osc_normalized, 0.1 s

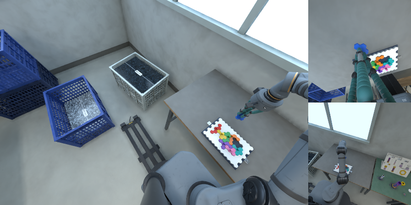R 587 116 884, 0 0 -100, 36 -93 0, 12. Base. Camera -20 222 1504, 30 40 -86, 80 -60 0

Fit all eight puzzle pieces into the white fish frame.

[-0.076, -0.063, 0.000, -0.008, -0.006, -0.239, 1.00, 0.000, 0.000, 0.000]
